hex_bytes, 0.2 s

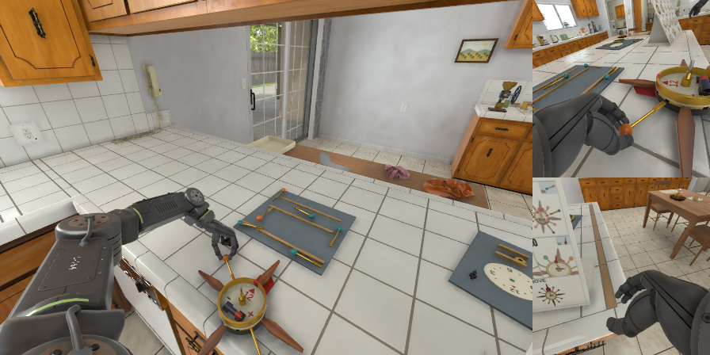R 668 461 -269, -42 79 45, 90 31 30, 32, tips 13 17 104, 20 61 105, 5 62 106, -8 34 55, -18 32 50. L -127 543 489, 7 87 -48, -98 -2 -19, 15, tips 13 -25 104, 20 -53 106, 4 -53 105, -8 -34 49, -17 -32 46. Base. Head 37 29. Camera 574, 0 48 88, 100 0 0

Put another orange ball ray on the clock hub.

8008008008008008009968008008008008008008008008008008008008008008008437EB820803822824FE4800800800800800800800800800800800800800800800800800800800800
